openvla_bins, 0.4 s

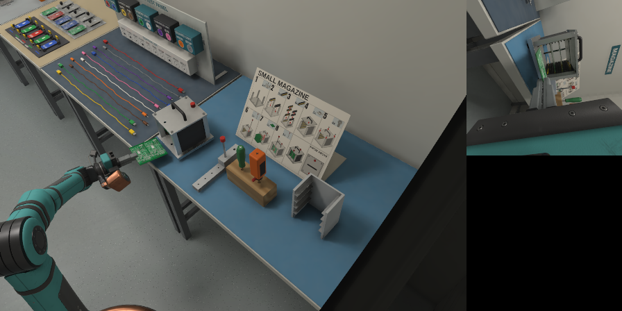R -392 4 1470, 84 -38 39, 1 -70 -72, 1. Base. Camera 1142, -8 -65 -76

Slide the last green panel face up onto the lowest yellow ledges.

132 126 130 128 128 128 3 128 128 128
